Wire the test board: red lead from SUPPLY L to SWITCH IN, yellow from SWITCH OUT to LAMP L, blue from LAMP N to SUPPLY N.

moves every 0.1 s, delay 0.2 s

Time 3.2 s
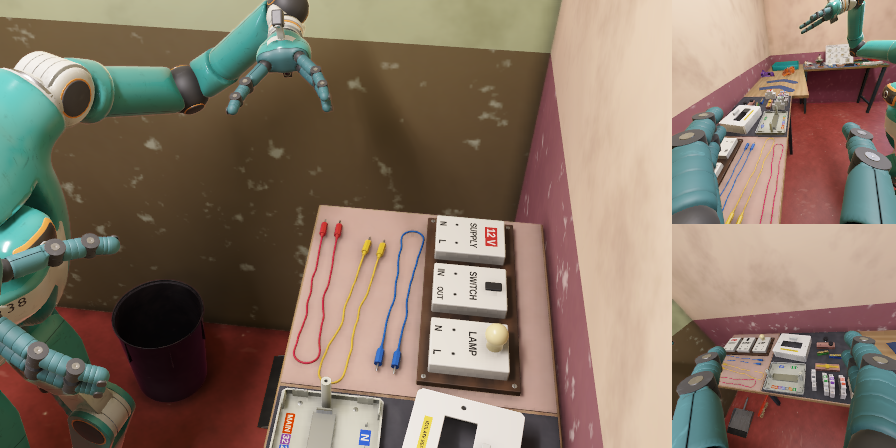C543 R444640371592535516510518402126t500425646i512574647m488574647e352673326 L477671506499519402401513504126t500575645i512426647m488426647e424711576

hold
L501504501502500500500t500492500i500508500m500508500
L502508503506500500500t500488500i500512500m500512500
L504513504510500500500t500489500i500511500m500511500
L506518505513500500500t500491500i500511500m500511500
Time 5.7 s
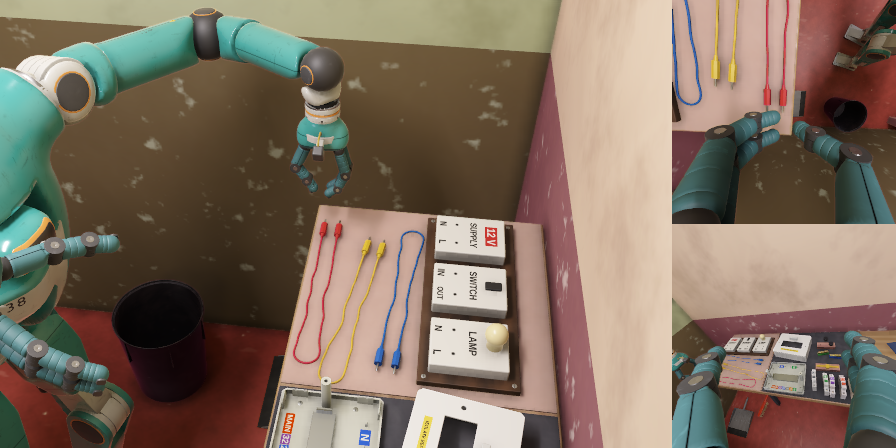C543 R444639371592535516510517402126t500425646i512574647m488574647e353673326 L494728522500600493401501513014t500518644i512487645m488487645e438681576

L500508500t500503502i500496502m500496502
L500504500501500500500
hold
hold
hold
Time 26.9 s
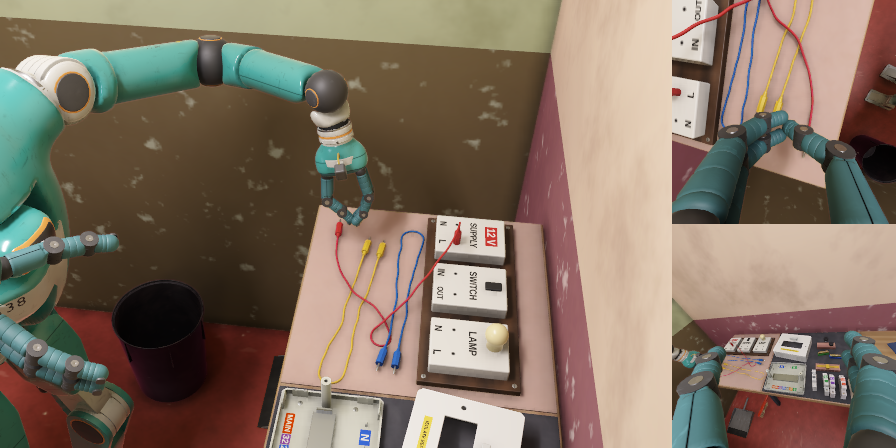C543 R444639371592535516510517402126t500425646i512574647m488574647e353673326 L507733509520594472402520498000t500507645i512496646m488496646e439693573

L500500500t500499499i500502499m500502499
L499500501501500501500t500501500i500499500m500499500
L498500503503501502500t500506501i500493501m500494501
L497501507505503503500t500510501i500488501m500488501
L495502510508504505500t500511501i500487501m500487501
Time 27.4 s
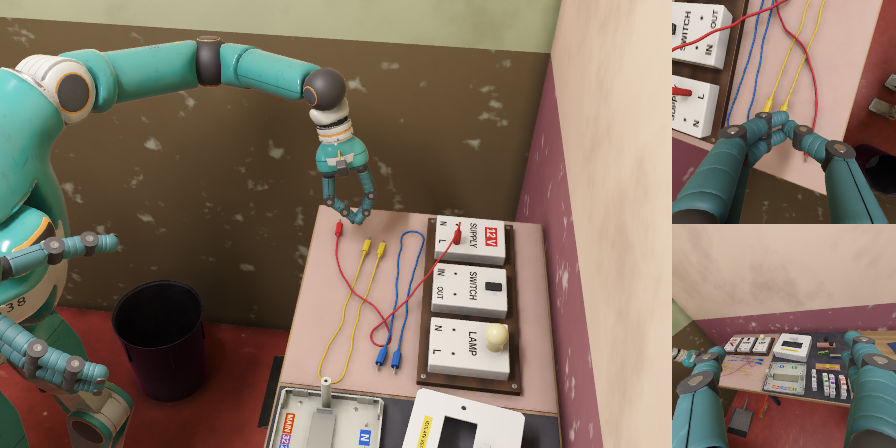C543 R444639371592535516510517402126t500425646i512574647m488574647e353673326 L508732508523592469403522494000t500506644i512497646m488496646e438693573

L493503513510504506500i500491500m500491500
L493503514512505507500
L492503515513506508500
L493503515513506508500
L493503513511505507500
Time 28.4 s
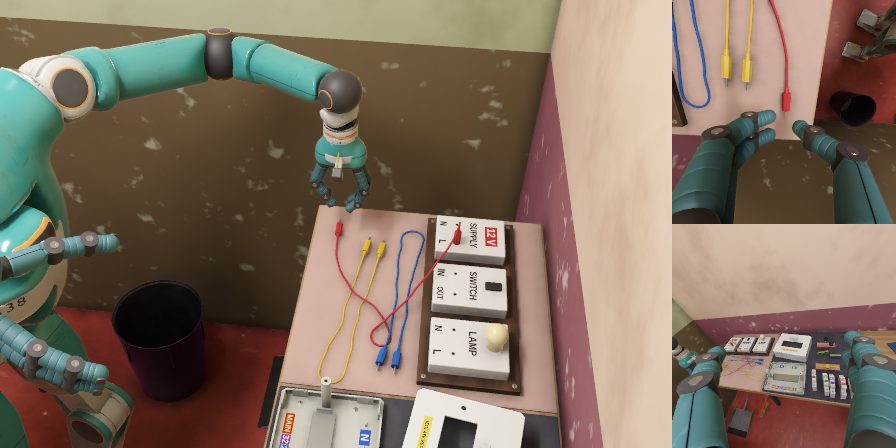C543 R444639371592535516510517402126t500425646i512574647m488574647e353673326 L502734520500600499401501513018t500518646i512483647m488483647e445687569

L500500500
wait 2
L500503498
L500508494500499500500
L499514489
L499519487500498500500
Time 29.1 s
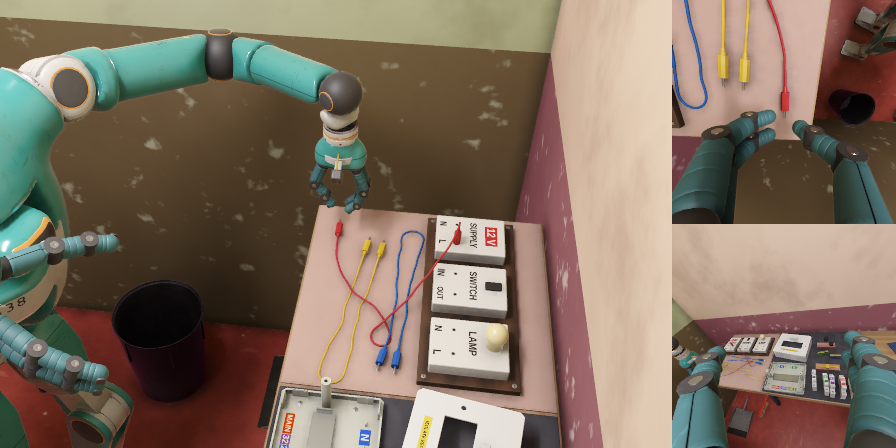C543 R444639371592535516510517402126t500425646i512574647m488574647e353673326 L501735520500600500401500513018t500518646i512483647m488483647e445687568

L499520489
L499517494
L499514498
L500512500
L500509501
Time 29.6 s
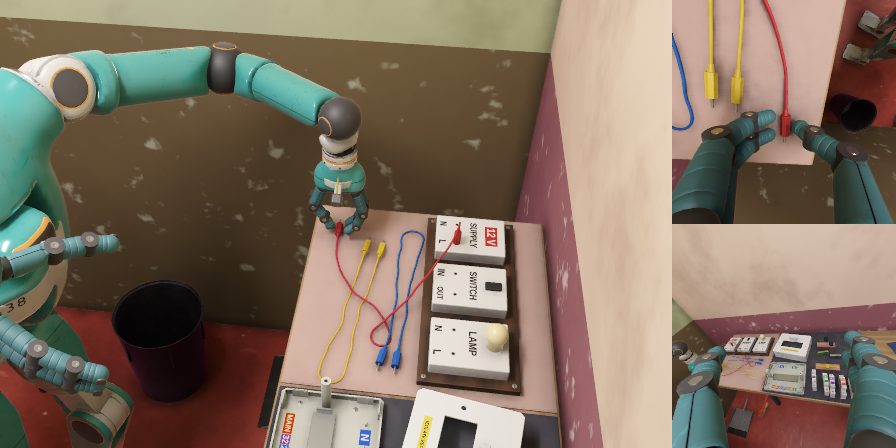C543 R444639371592535516510517402126t500425646i512574647m488574647e353673326 L501744515500600500401500511018t500518646i512483647m488483647e446692565

L500505500
L500504500
hold
hold
Lt500495500i500505500m500505500
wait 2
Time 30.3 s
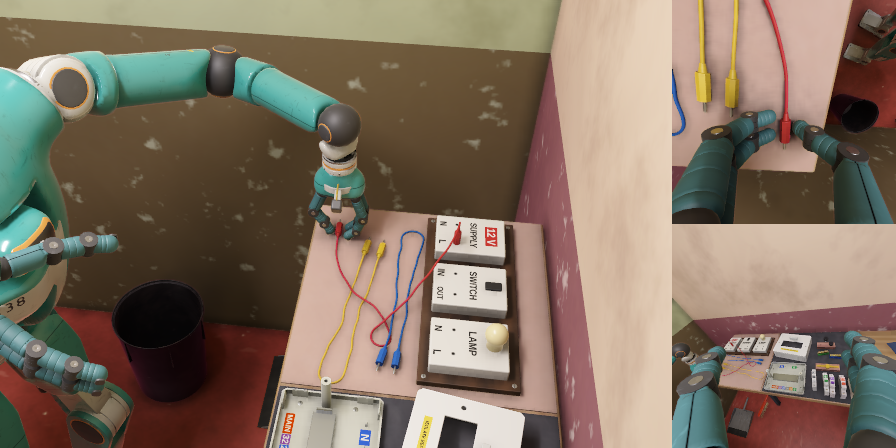C543 R444639371592535516510517402126t500425646i512574647m488574647e352673326 L501747515500600500401500511018t500518645i512483646m488483646e446694565

Lt500494500i500505500m500505500
L501504500i500505500m500505500
Lt500494500i500505500m500505500
Lt500498499i500505500m500500499
Lt500495498i500502499m500503499
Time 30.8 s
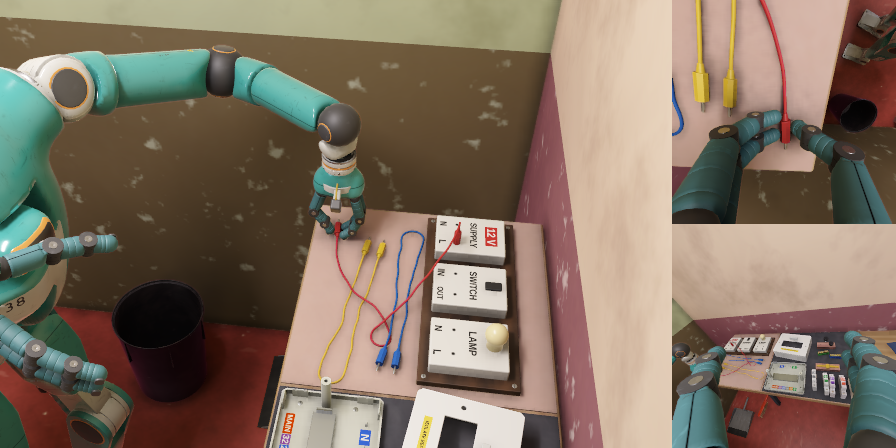C543 R443639371592535516510517402126t500425646i512574647m488574647e353673326 L500747515499600500401499511010t500516646i512489647m488489647e446694565

Lt500489495i500505497m500507497
Lt500484493i500508496m500511496
L501503500t500483493i500509496
L502500500i500509496m500510496
L502495499499499499500
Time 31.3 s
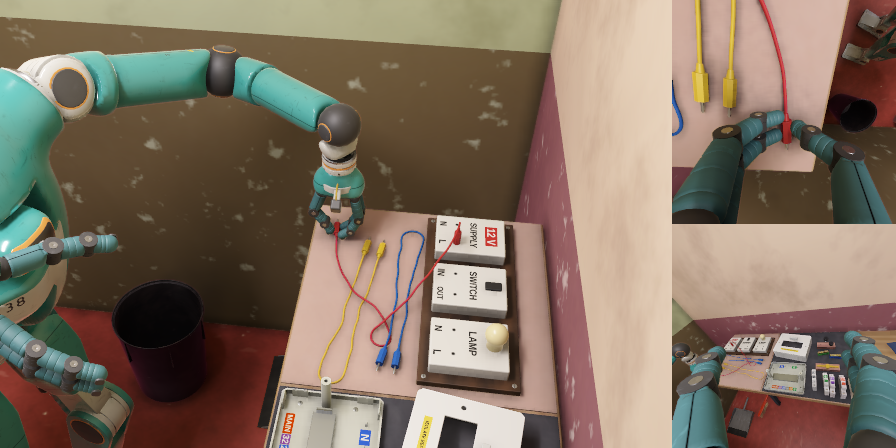C543 R443639371592535516510517402126t500425646i512574647m488574647e353673326 L500747515499600500401499511006t500515645i512492646m488491646e446694565

L503488498498498498500
L503483497496497497500
L505482496492495495500
L508483494489493493500
L510484492487492491500
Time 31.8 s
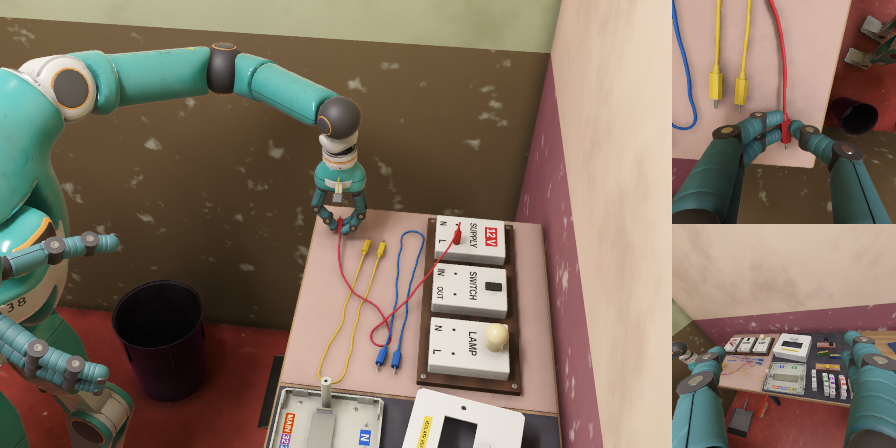C543 R444639371592535516510517402126t500425646i512574647m488574647e353673326 L502743514502600497400502509005t500513645i512492646m488491647e445692566

L510485491486491491500
L510486491485491491500
L511486491485491491500
L511486491485491490500
L510486490485490490500
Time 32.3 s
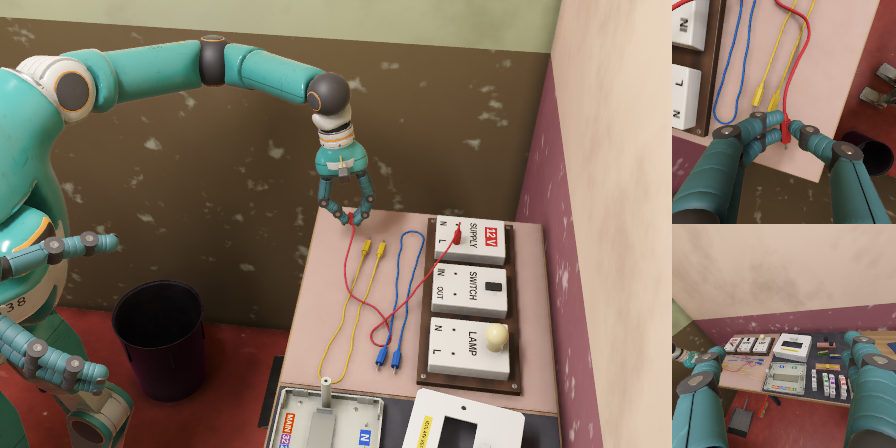C543 R444639371592535516510517402126t500425646i512574647m488574647e353673326 L507734510519595475402518491005t500513645i512492646m488491647e440692572

L510486490486490491500
L511486490486491491500
L511487490485491491500
L512489490485490490500
L513494489486490491500
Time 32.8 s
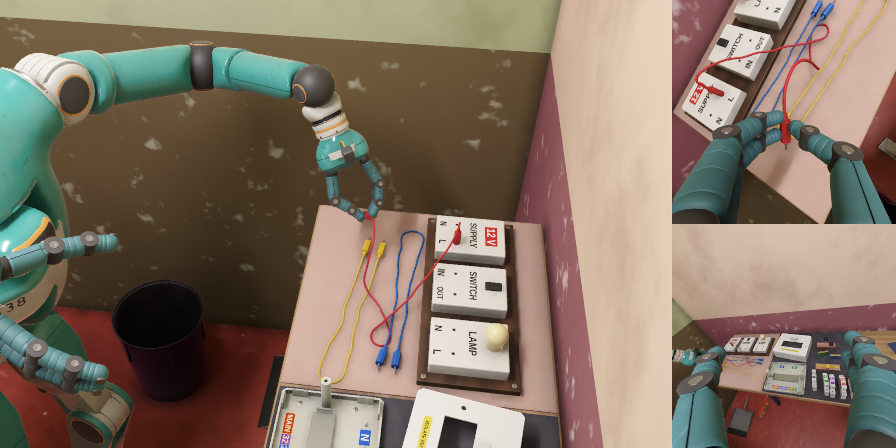C543 R444639371592535516510517402126t500425646i512574647m488574647e353673326 L513726505539582458409528470005t500513645i512492646m488491647e434698575

L515498488486490491500
L517502487485490491500
L518505486485490491500
L518506486486490491500
L518506486486490491500
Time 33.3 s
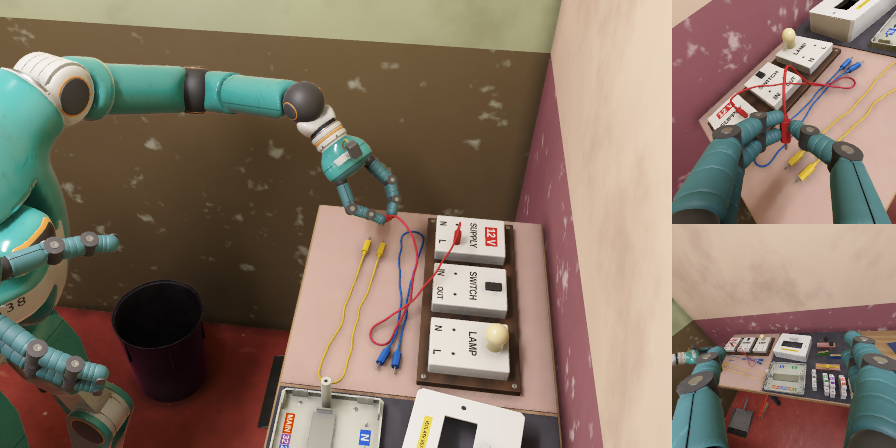C543 R444639371592535516510517402126t500425646i512574647m488574647e353673326 L522722498562558447423531444005t500513645i512492646m488491647e429711572

L518506486486490491500
L519506486486489491500
L519506486485489491500
L519507487486490491500
L519507488487490491500
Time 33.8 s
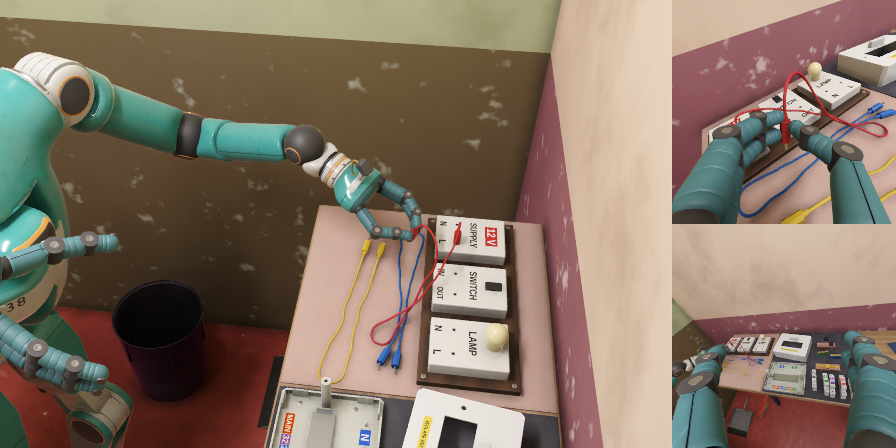C543 R444639371592535516510517402126t500425646i512574647m488574647e353673326 L532725490579533449440525424005t500513645i512492646m488491647e425729557

L519507488488489492500
L519508489489489494500
L518508491491490495500
L516508494493492495500
L512507496495494496500
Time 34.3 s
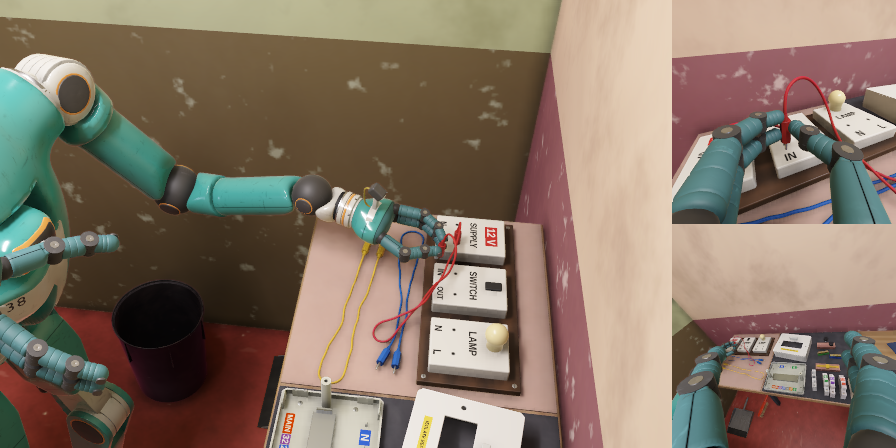C543 R444639371592535516510517402126t500425646i512574647m488574647e353673326 L543728483591509460459513410005t500513645i512492646m488491647e422742533

L507504497497496498500
L504502499
L502500499500499500500
hold
hold
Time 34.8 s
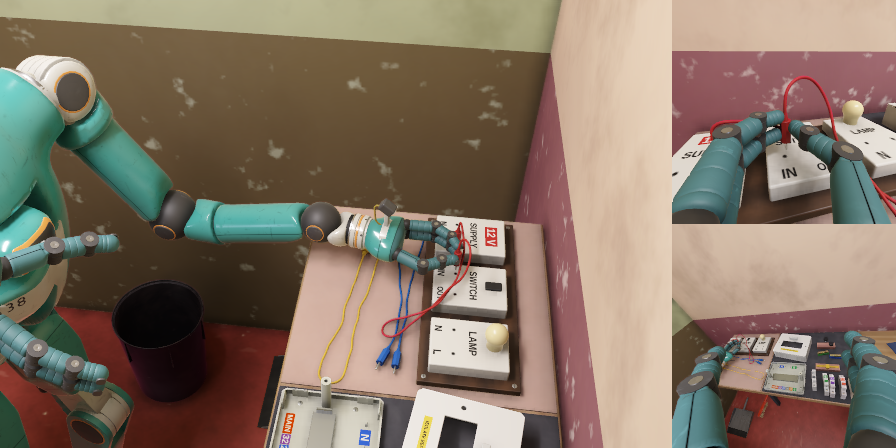C543 R444639371592535516510517402126t500425646i512574647m488574647e353673326 L548731481595501468468507405005t500513645i512492646m488491647e422744520

L499501501
L499504501
L499506502501500500500
L500505501
L501504500
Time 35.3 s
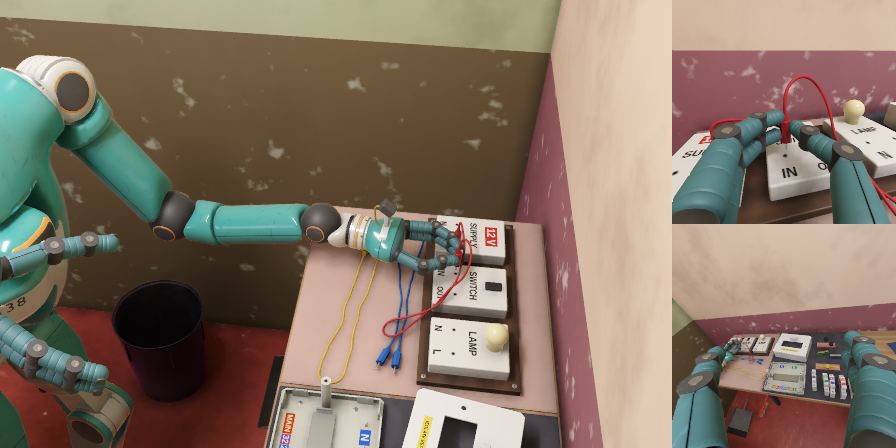C543 R444639371592535516510517402126t500425646i512574647m488574647e353673326 L548732481595501469469507405005t500513645i512492646m488491647e422744520

L501503499
L501502499
L501502499
L501503500
L500504500
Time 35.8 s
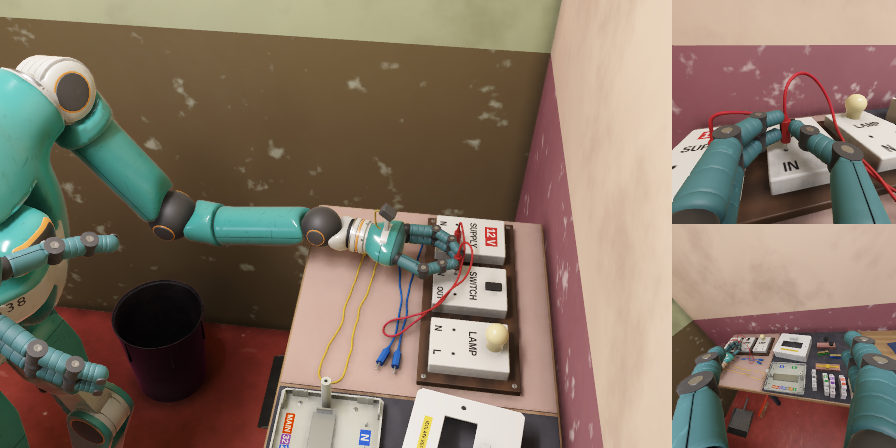C543 R444639371592535516510517402126t500425646i512574647m488574647e353673326 L549734481595501469469508405005t500513645i512492646m488491647e422744520

L500504500
hold
L500502500
hold
hold
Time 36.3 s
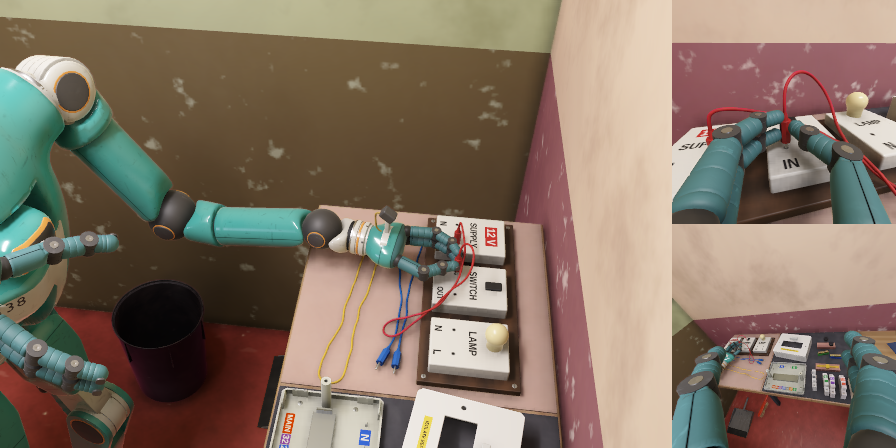C543 R444639371592535516510517402126t500425646i512574647m488574647e353673326 L549735481595501469469508405005t500513645i512492646m488491647e422744520

L500504500500500500500t500483492i500512494m500513494
L499506500t500480490i500515493m500516492
L499508500t500479490
L500509500501500501500
L501512500501500502500
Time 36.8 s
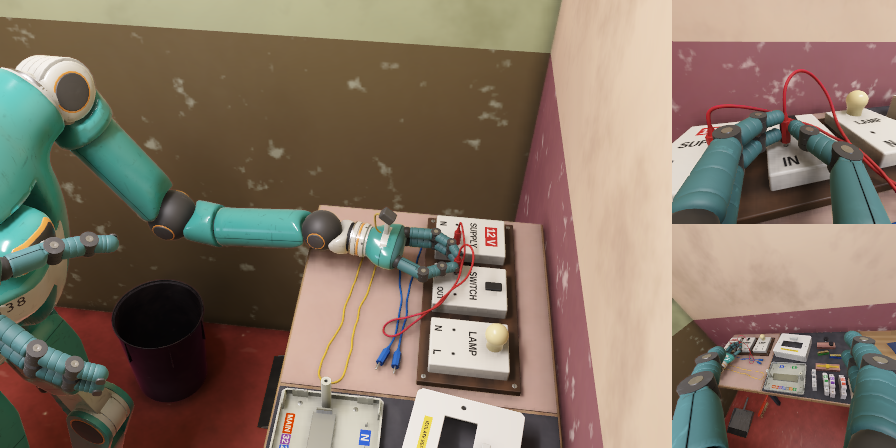C543 R444639371592535516510517402126t500425646i512574647m488574647e353673326 L549736482595501469469508405004t500513645i512492646m488491647e421744520

L501514500501500503500
L501515500
L500514500
hold
L501514501
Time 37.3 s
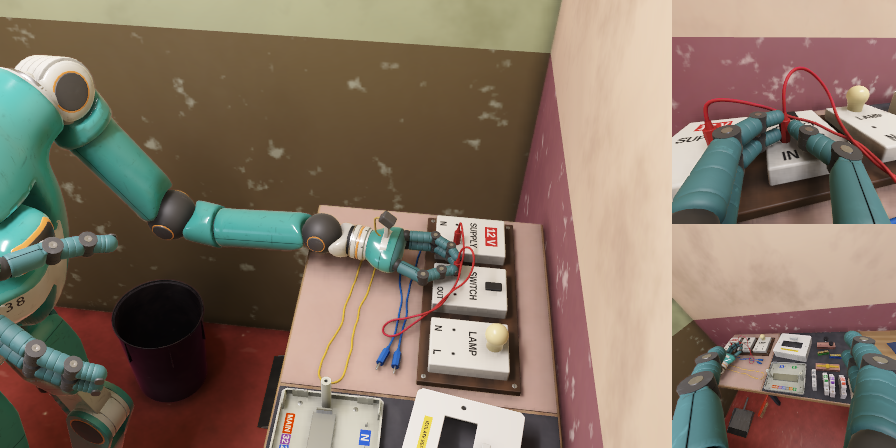C543 R443639371592535516510517402126t500425646i512574647m488574647e352673326 L549737481595501469469509405004t500512645i512492646m488491647e421744520

hold
hold
L501510501
L501505501500500502500
L500502501
L500499501500500500500
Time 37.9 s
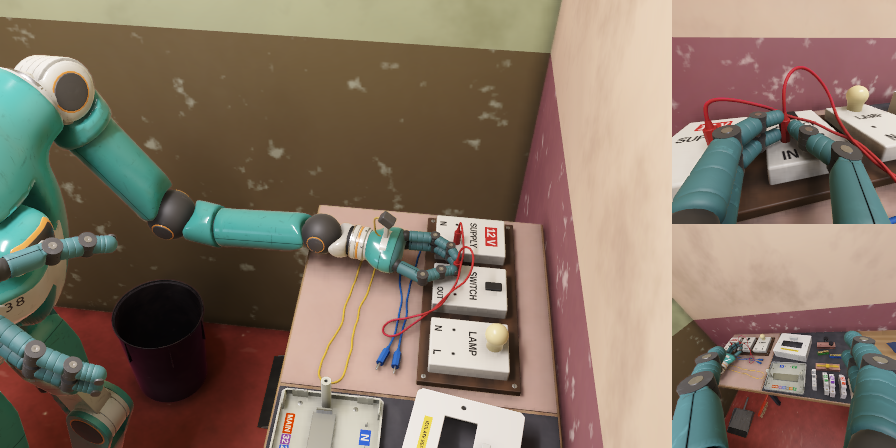C543 R443640371592535516510518402126t500425646i512574647m488574647e353673326 L549737481595501469469509405004t500512645i512492646m488491647e421744521

L500498501
hold
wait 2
L500500500
L500501500t500485493i500509495m500511495
Lt500497498i500499499m500501498
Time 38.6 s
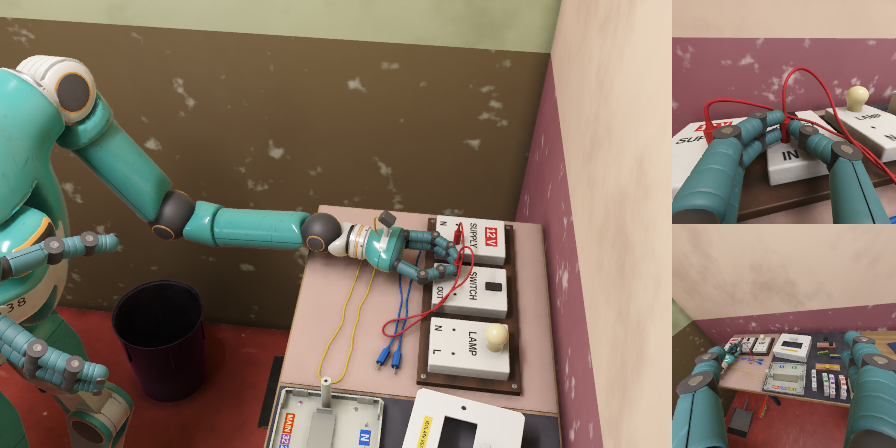C543 R444639371592535516510517402126t500425646i512574647m488574647e353673326 L548737482595501468468508405004t500512645i512492646m488491647e421745521

Lt500504500i500492500m500493500
L497500502t500506501i500491501m500493500
L492498504i500492501m500493501
L486496505501501501500t500503500i500496500m500497500
L483494506503502502500t500501500i500499500
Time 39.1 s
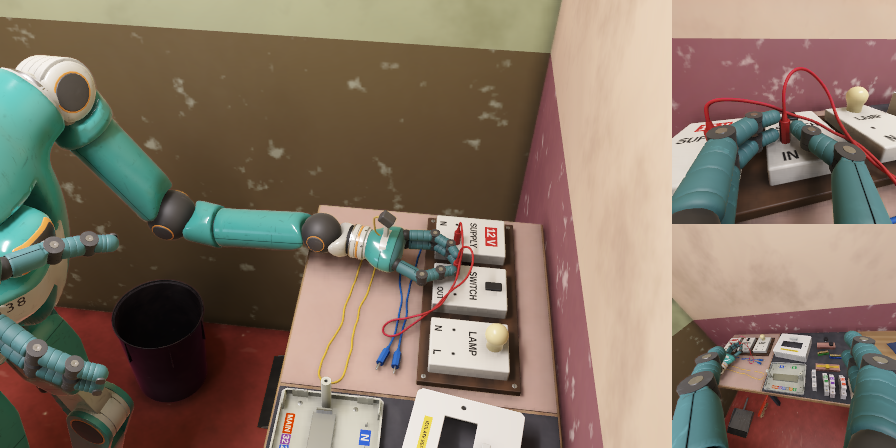C543 R444639371592535516510517402126t500425646i512574647m488574647e353673326 L548737482595501469469509405013t500516645i512486646m488486646e421745521

L483490508506504504500
L484487509509507505500e501493538
L486485509511509507500t500499500e509485549
L488484508513510508500
L489483507514511508500
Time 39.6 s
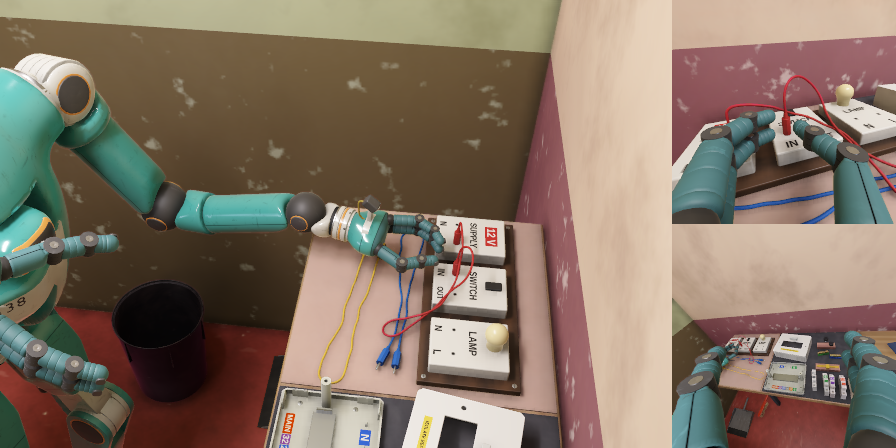C543 R444639371592535516510517402126t500425646i512574647m488574647e353673326 L540732485593508463463515408019t500519646i512483646m488483646e417745531

L489484508514512508500
L489486508514511509500
L490486508514511509500
L492489508514511508500
L494494508514511508500
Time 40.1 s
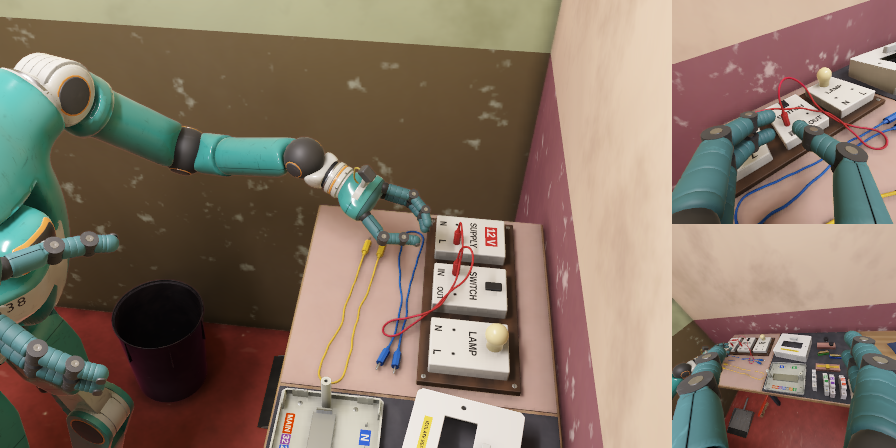C543 R444639371592535516510517402126t500425646i512574647m488574647e353673326 L533725490581532452443529423018t500518646i512483646m488483646e425730556

L495499508514511509500
L496501508514511509500
L496503508513511509500
L496503508513511508500
L496503508514511508500
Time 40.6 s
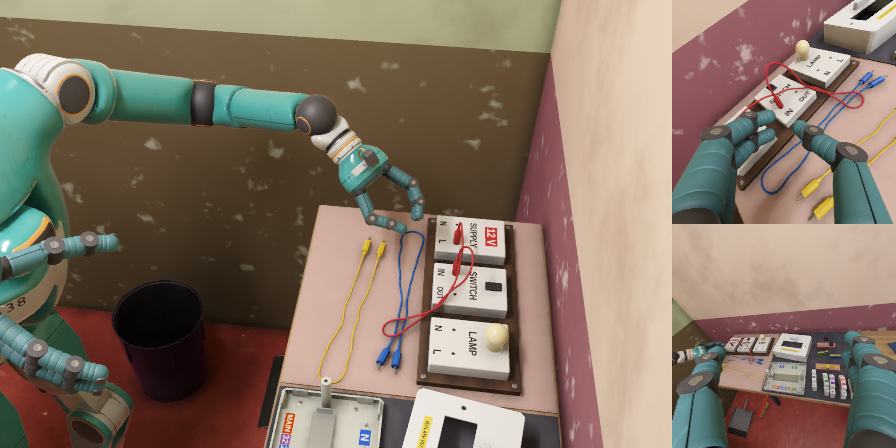C543 R444639371592535516510517402126t500425646i512574647m488574647e353673326 L530722494566555449426535443018t500518646i512483646m488483646e434711567

L496502508514511508500
L496502508514511509500
L497503508514510509500
L497503508514510508500
L496504507514511508500
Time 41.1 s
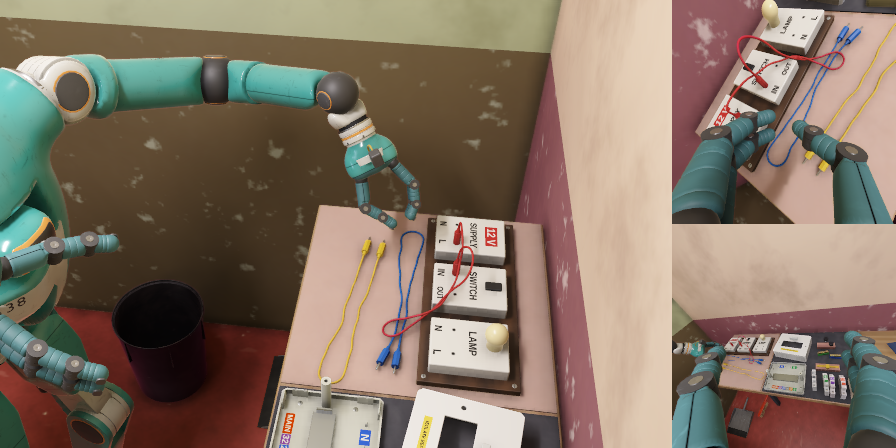C543 R444639371592535516510517402126t500425646i512574647m488574647e353673326 L527724499544578455410533471018t500518646i512483646m488483646e442699567

L496503507514511508500
L497503507514510508500
L497503507514510508500
L496504507514511508500
L496505507514511508500
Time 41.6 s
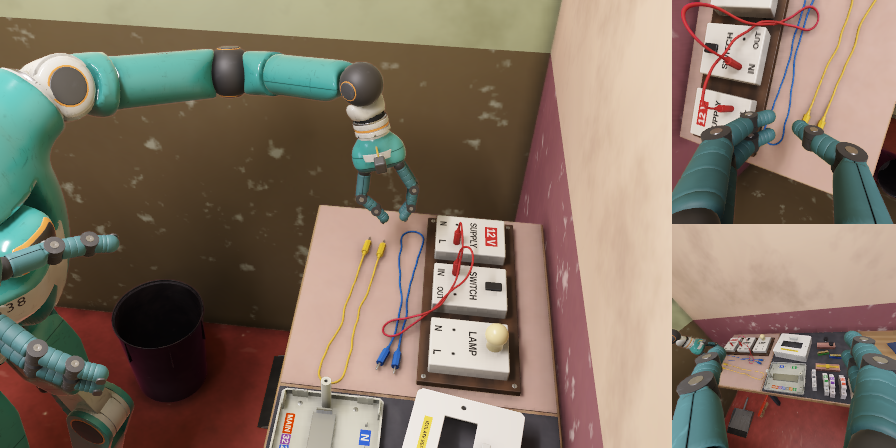C543 R444639371592535516510517402126t500425646i512574647m488574647e353673326 L524726503523593470403523497018t500518646i512483646m488483646e450691560

L497506506514510508500
L498509504512508507500
L498512502510507506500
L499513501507506504500
L500511500505504502500
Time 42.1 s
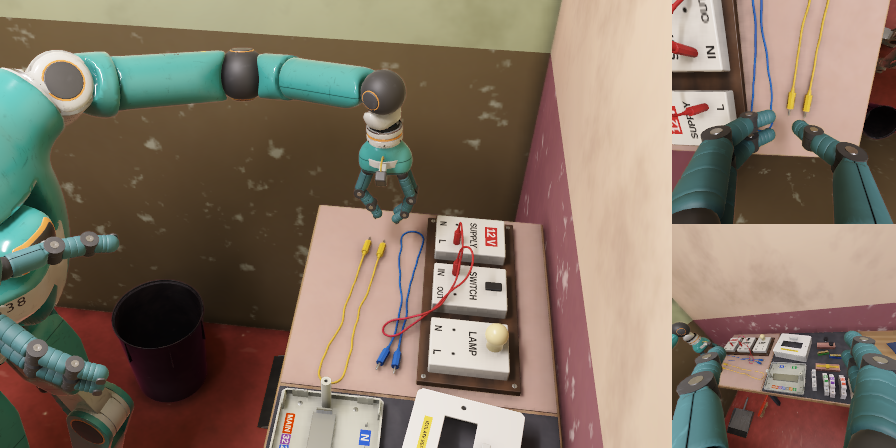C543 R444639371592535516510517402126t500425646i512574647m488574647e353673326 L522729507505599492402507519018t500518646i512483646m488483646e457687551

L500508500503502502500
L500504499
hold
hold
L499505496
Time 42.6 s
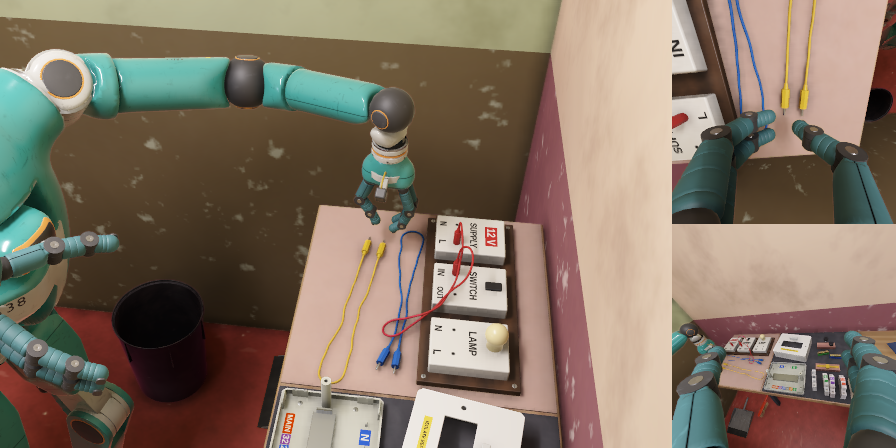C543 R444639371592535516510517402126t500425646i512574647m488574647e353673326 L521734507500600500403500526018t500518646i512483646m488483646e459688547

L497511491
L495517487
L495519486
L496518490500501500500
L498516495
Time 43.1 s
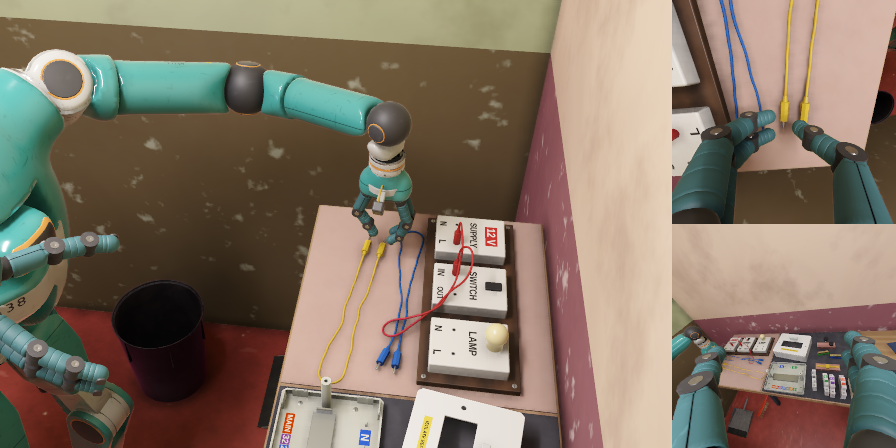C543 R444639371592535516510517402126t500425646i512574647m488574647e353673326 L520739503500600500403500525018t500518646i512483646m488483646e459691546

L499514498
L500511500
L500508500
L500505500
Lt500501500
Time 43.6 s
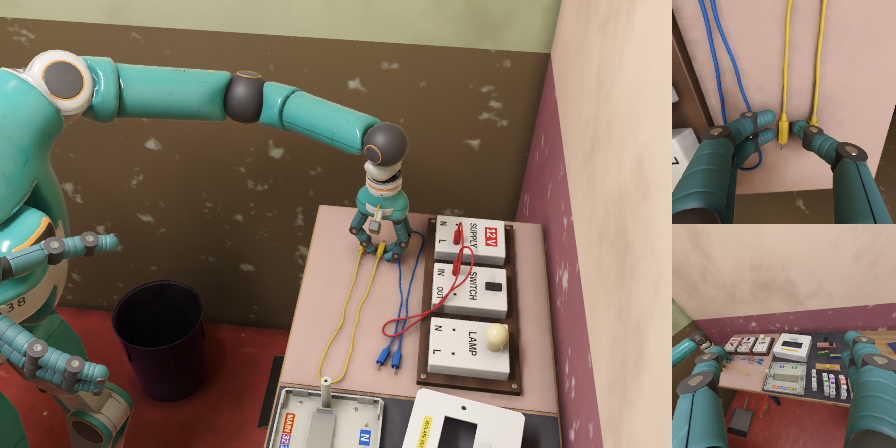C543 R444639371592535516510517402126t500425646i512574647m488574647e353673326 L519747501500600500404500526018t500517645i512483646m488483646e458695544

hold
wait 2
Lt500497500i500504500m500503500
Lt500496500m500504500
hold
Lt500495500i500505500m500504500
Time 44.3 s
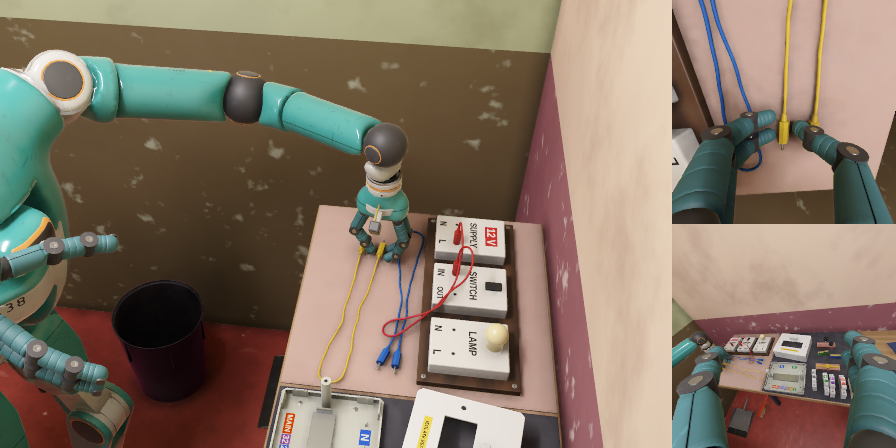C543 R444639371592535516510517402126t500425646i512574647m488574647e353673326 L519747501500600500404500526017t500518645i512483647m488484646e458695544

Lt500495500i500505500m500504500
Lt500495500i500505500m500499500
Lt500494500i500505500
Lt500494499i500505500
Lt500497499i500501500m500501500
